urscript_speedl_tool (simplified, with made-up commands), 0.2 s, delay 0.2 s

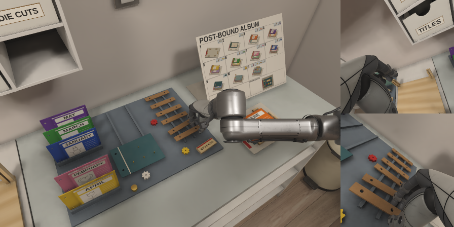R 99 658 535, 0 100 1, -51 0 86, 16, tips 16 33 134, 25 65 136, 6 66 135, -12 59 132. L -396 307 127, 0 100 0, 81 0 -59, 104, tips 9 10 133, 25 -112 135, 7 -113 135, -11 -113 131. Base. Camera 1473, 0 74 67, 100 0 0

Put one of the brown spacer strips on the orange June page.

right: speedl(in_tool([0.002, 0.002, -0.032, 0.00, 0.00, 0.00]), a=5)
right: rq_move(252)
right: set_thumb([0.000, 0.000, 0.000])
right: set_index([0.000, 0.000, 0.000])
right: set_middle([0.000, 0.000, 0.000])
right: set_ring([0.000, 0.000, 0.000])
left: speedl(in_tool([0.000, 0.000, 0.000, 0.00, 0.00, 0.00]), a=5)
left: rq_move(0)
left: set_thumb([0.000, 0.000, 0.000])
left: set_index([0.000, 0.000, 0.000])
left: set_middle([0.000, 0.000, 0.000])
left: set_ring([0.000, 0.000, 0.000])
set_base([0.000, 0.000, 0.00])
